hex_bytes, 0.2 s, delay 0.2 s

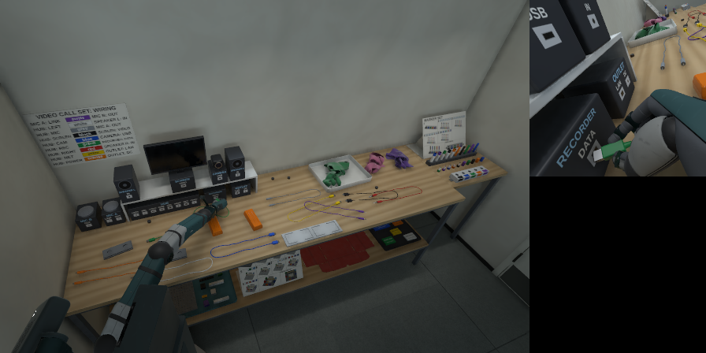R -239 1234 1196, -33 49 81, 94 9 33, 0, tips 3 42 119, 16 60 126, 7 45 63. Base. Camera 1282, 2 66 75, 100 -3 0

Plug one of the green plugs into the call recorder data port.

8047FC7FB800800800FFF800800800800800800800800800800800800
